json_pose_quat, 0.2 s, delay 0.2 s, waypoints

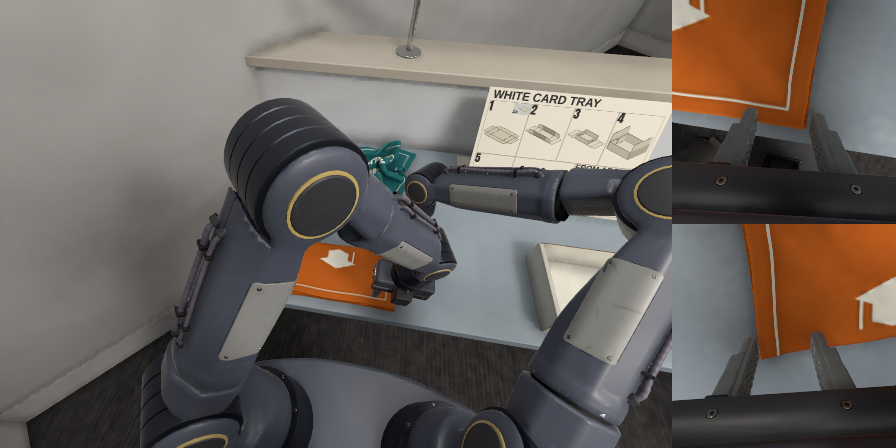R 446 -49 49, -9 16 -98, 1 99 16, 46. L 337 -50 49, 8 16 -98, 2 -99 -16, 46. Base. Camera 45 12 694, 58 11 -81, 18 -98 0
{"right": {"position": [0.446, -0.049, 0.049], "rotation": [0.045, 0.000, -0.996, -0.079], "gripper": 0.046}, "left": {"position": [0.337, -0.050, 0.049], "rotation": [0.079, -0.996, -0.005, -0.043], "gripper": 0.046}, "base": [0.000, 0.000, 0.000]}

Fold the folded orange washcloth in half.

{"right": {"position": [0.449, -0.052, 0.030], "rotation": [0.044, -0.001, -0.996, -0.078]}, "left": {"position": [0.337, -0.053, 0.030], "rotation": [0.079, -0.996, -0.004, -0.043]}, "base": [0.000, 0.001, 0.000]}
